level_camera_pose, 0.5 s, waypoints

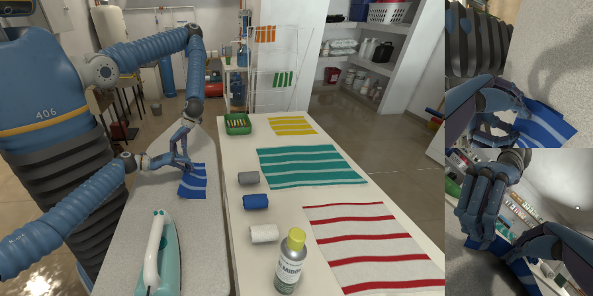R -175 585 708, 66 74 13, 74 -67 9, 2, tips 18 33 144, 23 51 142, 6 50 142, -10 80 137. L -188 585 794, 21 86 -47, 98 -21 6, 10, tips 15 -29 144, 23 -54 142, 6 -55 142, -10 -54 137. Camera 1514, -2 55 83, 100 3 0
R456646427566574513574433509002t500500500i500500500m500500500r500500500 L453646449521586453598479506010t500500500i500500500m500500500r500500500

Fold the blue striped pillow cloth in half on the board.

R456646427566574513574433509000t500503500i500496498m500496498 L451645451522586454598479507049t500521500i500479500m500480500r500479500
